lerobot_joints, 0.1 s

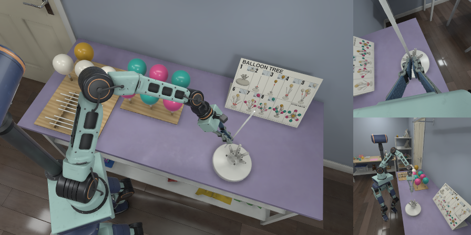R joints -58 39 -53 101 -12 28 67, 640 42 251, 52 -44 -73, -63 -78 2, 5. Torso joints 377. Base. Camera 244 -297 1225, 19 45 -87, 95 -31 5
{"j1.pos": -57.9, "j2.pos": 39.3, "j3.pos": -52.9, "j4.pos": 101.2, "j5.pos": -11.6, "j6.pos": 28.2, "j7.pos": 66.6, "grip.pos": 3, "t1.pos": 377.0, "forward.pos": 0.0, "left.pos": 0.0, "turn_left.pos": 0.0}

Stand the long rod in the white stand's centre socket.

{"j1.pos": -53.6, "j2.pos": 42.8, "j3.pos": -52.4, "j4.pos": 98.5, "j5.pos": -11.7, "j6.pos": 23.0, "j7.pos": 66.0, "grip.pos": 0, "t1.pos": 377.0, "forward.pos": 0.0, "left.pos": 0.0, "turn_left.pos": 0.0}
